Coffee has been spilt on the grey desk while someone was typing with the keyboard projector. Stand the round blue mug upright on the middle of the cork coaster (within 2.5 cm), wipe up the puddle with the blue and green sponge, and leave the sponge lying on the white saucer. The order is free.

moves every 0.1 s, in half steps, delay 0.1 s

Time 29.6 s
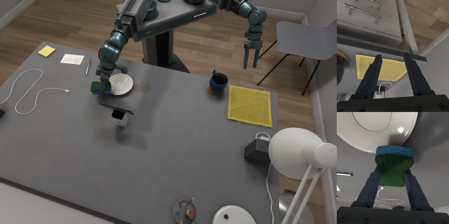C560 R415680388456590495510500400043e448624416 L615678424510587451598500520045e594624475

R542498530500514500500
R559498540500520500500
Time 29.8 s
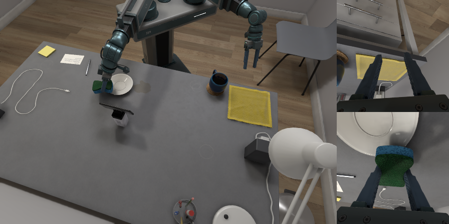C560 R419680391456590498505500400043e451624417 L615678424510587451598500520045e594624475

R570498548500522500500
R567498547500522500500
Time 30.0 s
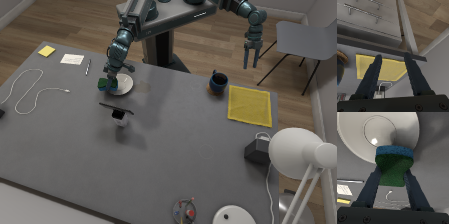C560 R425680395456590500499500400043e454624419 L615678424510587451598500520045e594624475

R550498536500516500500
R531498524502510499500
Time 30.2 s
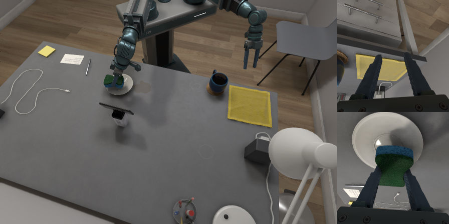C560 R433680400456590504491500400043e462624423 L615678424510587451598500520045e594624475

R515498510
R505498504
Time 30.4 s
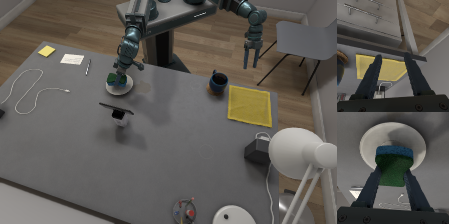C560 R434680401456590505489500401043e462624423 L615678424510587451598500520045e594624475

hold
hold
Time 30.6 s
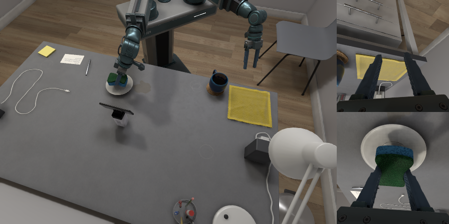C560 R435680401456590505489501401043e463624423 L615678424510587451598500520045e594624475

R500498500
hold
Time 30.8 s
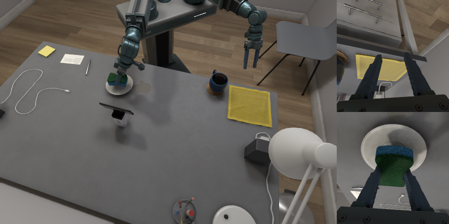C560 R435680401456590505489501401043e463624423 L615678424510587451598500520045e594624475

hold
hold
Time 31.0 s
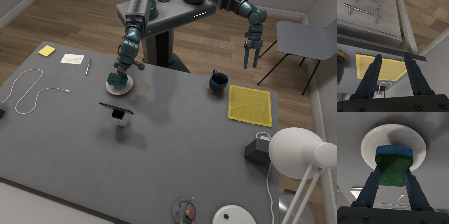C560 R435680401456590505489501401043e463624423 L615678424510587451598500520045e594624475

hold
R501502502 L500502500
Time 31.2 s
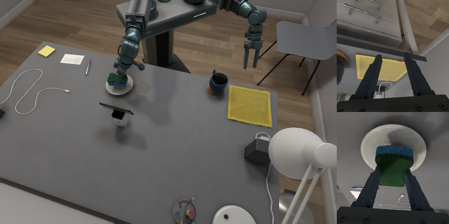C560 R435680401456590505489501401043e463624423 L615678424510587451598500520045e594624475

R501516502e500518500 L500516500e500518500
R500532500e500534500 L500530500e500534500
